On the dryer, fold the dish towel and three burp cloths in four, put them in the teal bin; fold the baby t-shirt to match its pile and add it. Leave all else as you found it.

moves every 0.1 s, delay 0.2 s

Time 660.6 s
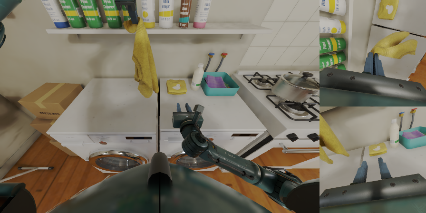C544 R523589339502517598600500498030e590601259 L475511364501577564498564423002e416505300 E500545

B499503500
B499504500
B499507500
B498512500
B496516500
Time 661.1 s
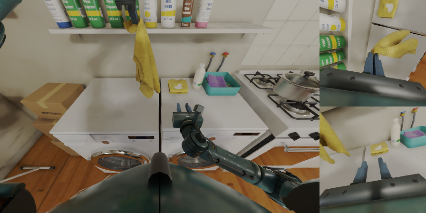C544 R523589339502517598600501498030e590601259 L475511364501577564498564423002e416505299 E500545

B495521500
B495524500
B494527500
B493530500
B493533500
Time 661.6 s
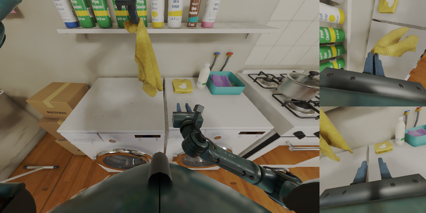C544 R523589339502517598600500498030e591601259 L475511364501577564498564423002e418505300 E500545

B493535500
B492536500
B491538500
B491539500
B492539500
